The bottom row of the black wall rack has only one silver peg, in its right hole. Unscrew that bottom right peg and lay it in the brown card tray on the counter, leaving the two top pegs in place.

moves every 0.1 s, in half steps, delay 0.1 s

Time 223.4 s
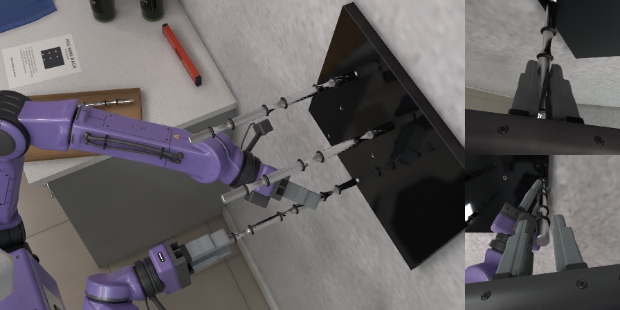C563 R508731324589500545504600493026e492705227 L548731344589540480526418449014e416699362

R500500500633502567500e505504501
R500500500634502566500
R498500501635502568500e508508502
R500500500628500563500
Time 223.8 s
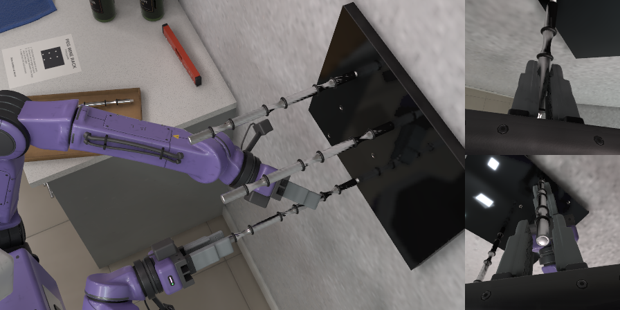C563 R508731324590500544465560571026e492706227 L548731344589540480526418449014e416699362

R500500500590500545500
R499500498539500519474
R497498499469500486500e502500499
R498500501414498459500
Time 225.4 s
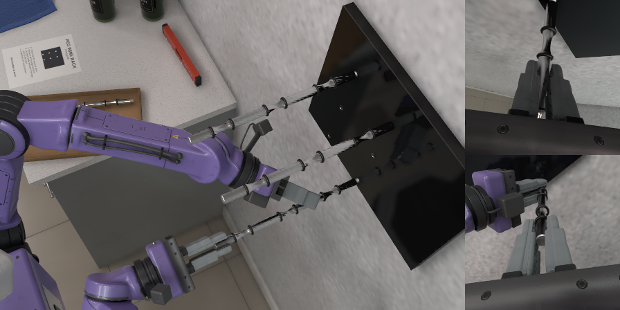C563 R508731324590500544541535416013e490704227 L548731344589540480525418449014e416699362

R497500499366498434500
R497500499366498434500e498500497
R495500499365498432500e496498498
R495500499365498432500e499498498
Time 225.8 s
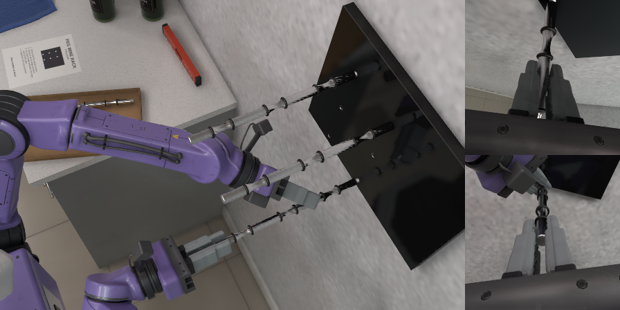C563 R508731324590500544538449423013e489704227 L548731344589540480525418449014e416699362

R492500498365498432500e496498498
R492500498366498434500
R491498496364498435500e495498496
R489498497372498437500e498498497
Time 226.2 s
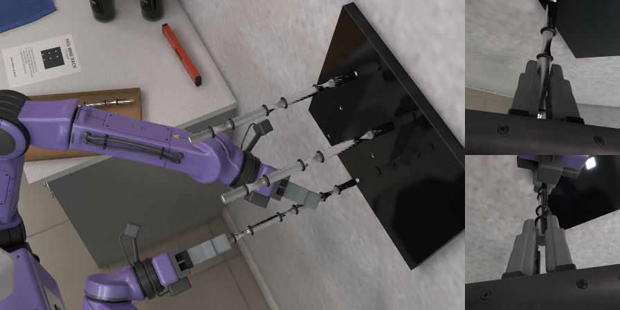C563 R508732324590500544506401488013e489703227 L548732344589540480525418449014e416699362

R489498497408498456500e501500497
R489500497
hold
hold
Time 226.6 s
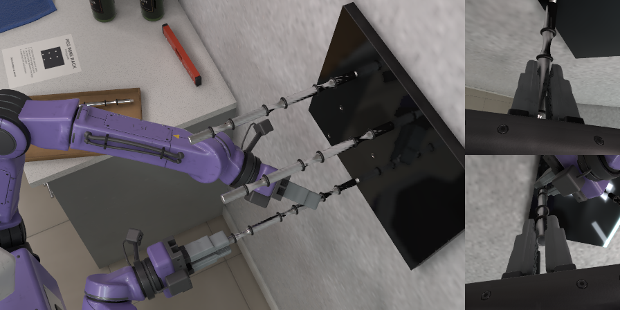C563 R508731324590500544482409537013e488703227 L548731344589540480525418449014e416699362

hold
R493498500543498524514
R497498502589498546500e506504499
R498498501624500563500e509506500
R504502502633500567500
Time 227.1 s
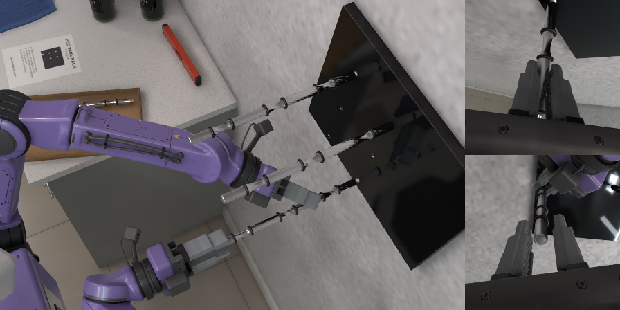C563 R508731324589500545496400508027e489703227 L548732344589540480525418449014e416699362

R503502501633500567500e507506500
R500500500634500566500
R497498499634500566500e507506500
R498498501634500566500
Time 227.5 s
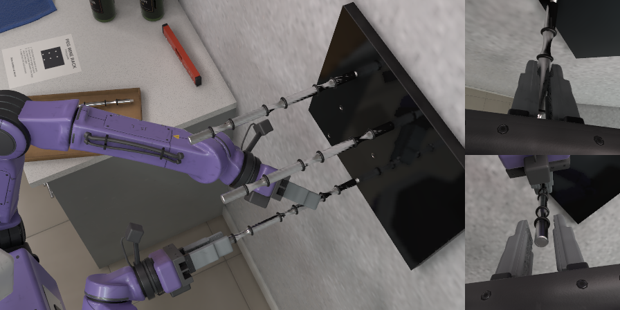C563 R508732324589500545529423443027e490704227 L548732344589540480526418449014e416699362

R498500501634500569500e508506502
R500500500634500569500e507504500
R499500498634502569500e508504502
R499500498634502566500
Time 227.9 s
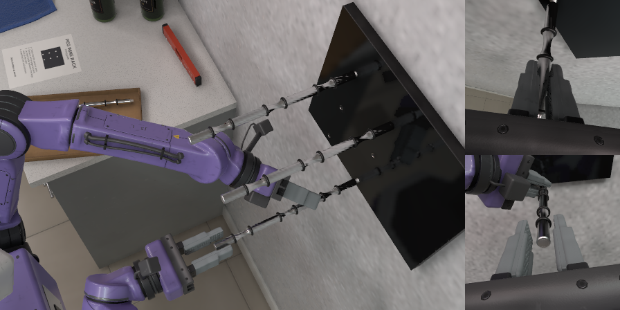C563 R508731324589501545545503411027e491704227 L548732344589540480526418449014e416699362

R498500501634502566500e504504502
R498500501634500566500
R498500501634500566500e507506500
R500498500635500568500
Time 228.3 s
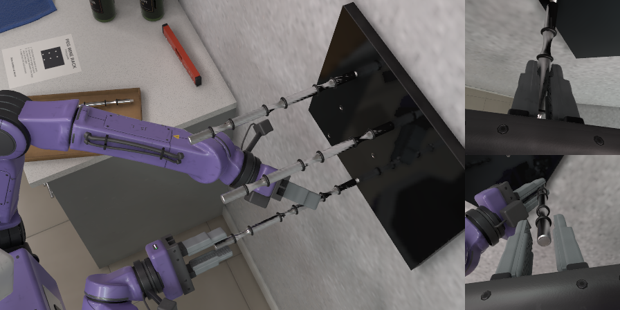C563 R508732324589500545527580446027e491705227 L548732344589540480526418449014e416699362

R498498501634500569500e508504502
R497498499634500569500e506506503
R497500499633502567500
R499500498634502566500e505506501
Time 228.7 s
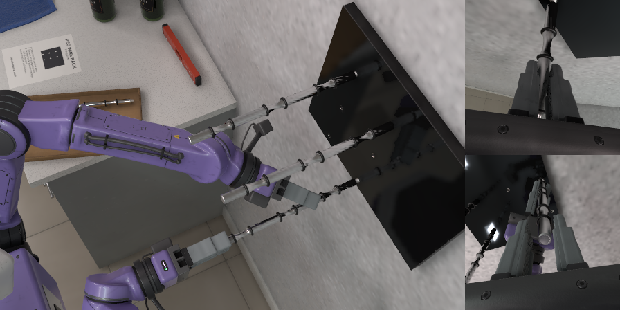C563 R508731324589501545488597522027e492705227 L548732344589540480526418449014e416699362

R500500500634502566500
R500500500626500564500e509506500
R500500500590500545500
R497500499540500521473
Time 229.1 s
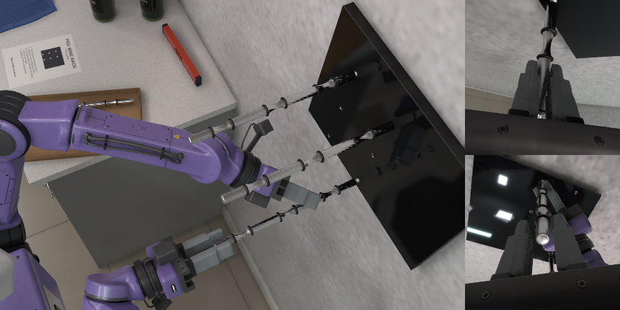C563 R508731324590500544458533584027e493706227 L548732344589540480526418449014e416699362

R497500499470500485500e500500500
R497498499415500456500
R497498499380498439500e499500498
R497498499368498435500
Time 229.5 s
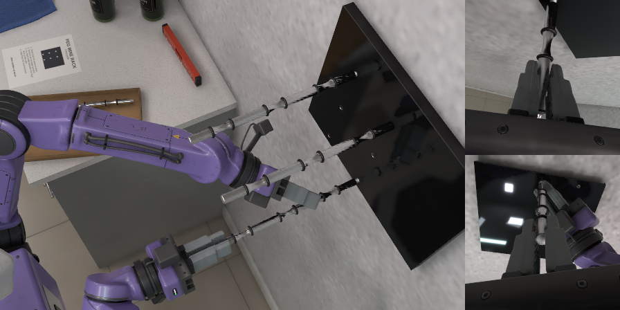C563 R508732324590501544462552576013e492706227 L548732344589540480526418449014e416699362

R498498501366498434500e499500498
R497500502365498432500
R497500502366498434500e499500498
R497500502366498434500
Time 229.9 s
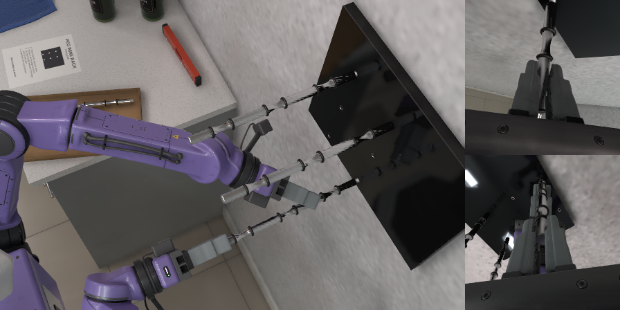C563 R508731324590500544489597521013e492705227 L548731343589540480525418449014e416699362

R498500501366498434500e501500497
R497500499364498435500
R497500499364498435500e501500495
R497500499364498435500
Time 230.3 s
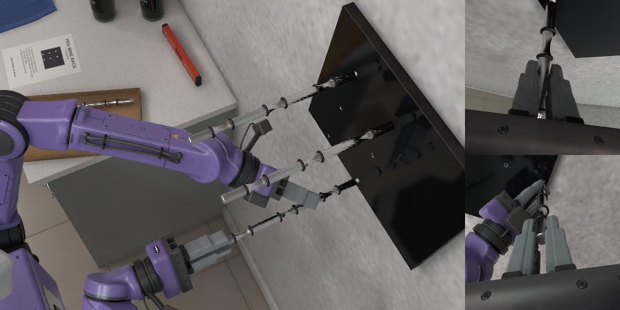C563 R508731324590500544527579446013e491705227 L548731344589540480525418449014e416699362

R497500499364498435500e501500497
R497500499364498435500
R497500499366498434500e499500498
R495500499366498434500e496498498
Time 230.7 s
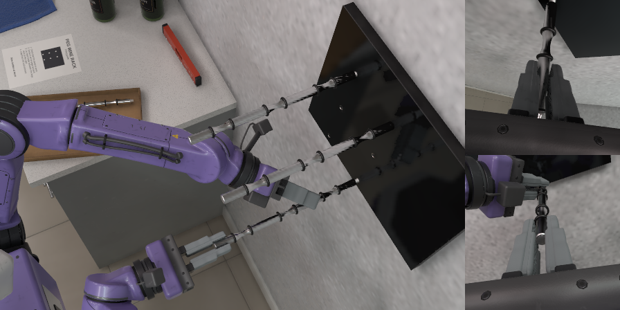C563 R508731324590500544544502410013e490704227 L548731344589540480525418449014e416699362

R495500499366498434500e497500499
R493500500365498432500e496498498
R492500498365498432500e496498498
R494500497365498432500
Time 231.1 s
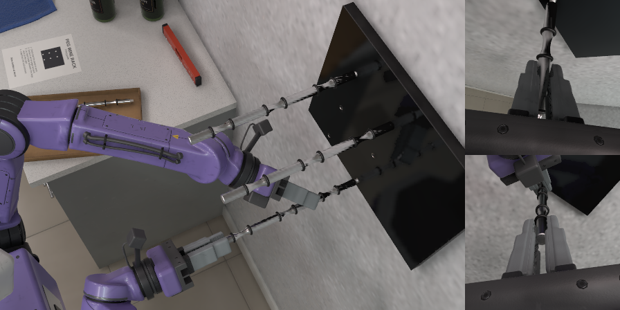C563 R508731324590500544528423443013e490704227 L548732343589540480525418449014e416699362

R495500499366498434500e495498496
R496500498374498436500
R496500498410500455500e500500500
R496500498452500477500
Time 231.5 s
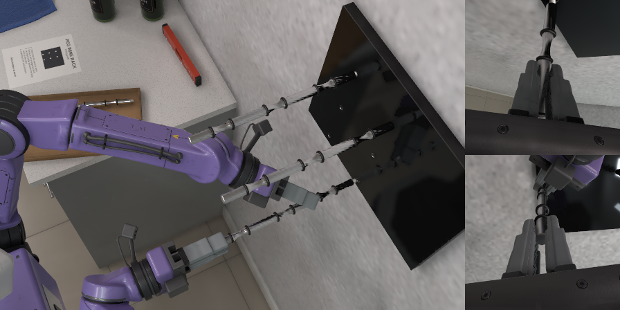C563 R507731324590500545492402518013e488703226 L548732344589541480526418449014e416699362

hold
hold
hold
L501498502500500500493
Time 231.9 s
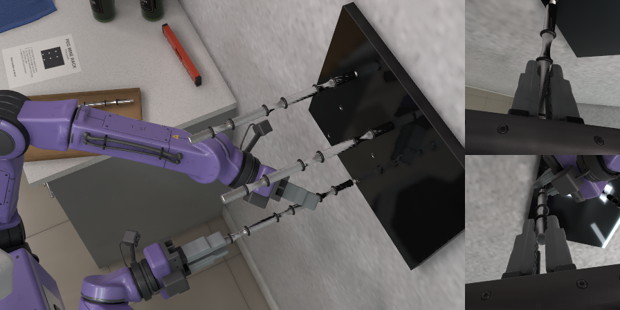C563 R507731324590500544482409538013e489703226 L548732343589541480526418448014e416699362

L500496500500500500493
L500496500500500500493
hold
R497500499500500500540
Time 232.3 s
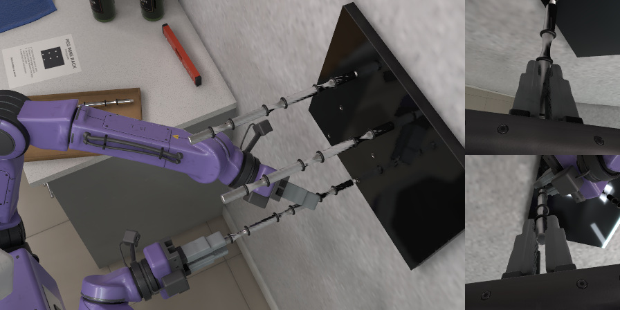C563 R507731324590500544482409538013e489703226 L548732343589541480526418448013e416699362

R497500499500500500540
R500500500501500502529
hold
R499500498
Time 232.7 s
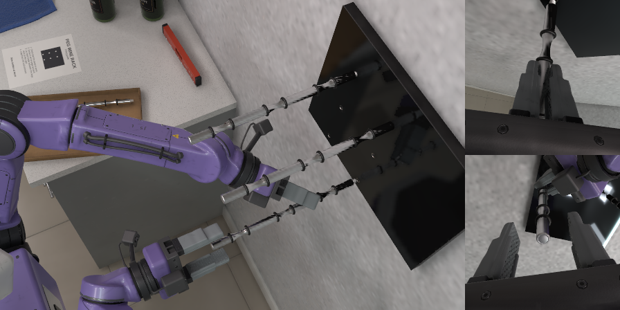C563 R507731324590501544482409537057e489703226 L548732344589541480526418448013e416699362

R487500494500500500500 L496500498
R474498487498500501500 L494500497
R456494479494500510500e489494485 L485498495
R445488472489500520500e504502479 L480502493
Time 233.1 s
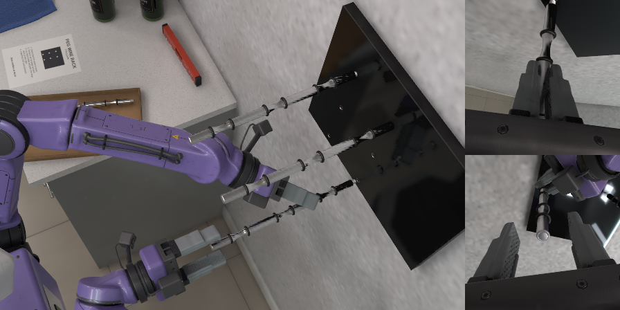C563 R504731322590501545482409538057e487702226 L548732343589541480526418448013e416699362

R441480469484500532500e515510478 L476518502503496501500
R444478470482500540500e520512482 L476542514506494503500
R454478476481500539500e514510488 L469572531512490505500
R462482482484500532500e511508496 L460596546516488504500
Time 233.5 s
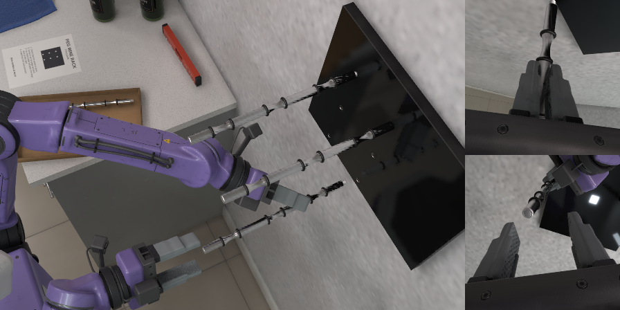C563 R494728317587522544499411546057e489703223 L543736344589542483527420447013e413698361

R476488491490500519500 L450610561523486503500
R489494497496500509500 L441616570525486504500
L435616576525486504500
R500500500 L430614579526486501500
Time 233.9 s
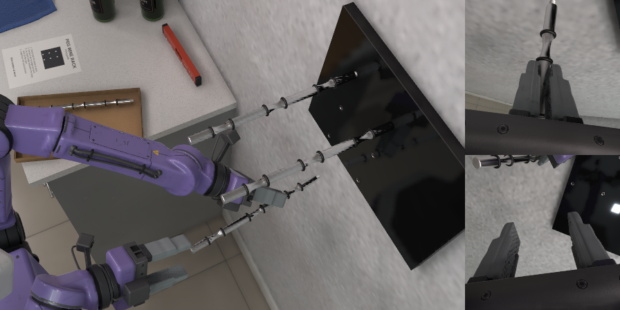C563 R490726316584534542509415551057e490704222 L535755355589545495533428439013e409697359

L426606584528486500500e492498502
L420598590528488500500e495500503
L413590594527490499500e497500502
L408582594527494499500e506498487
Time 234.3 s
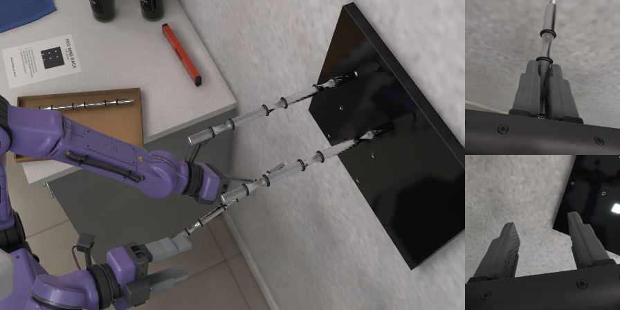C563 R491726316584534542509415551057e490704222 L522773369589544509538438431013e408696360

L404574594527496499500e515494473
L400564594526498501500e529494463
L395558595527500503500e542498460
L391550595525502504500e554504462
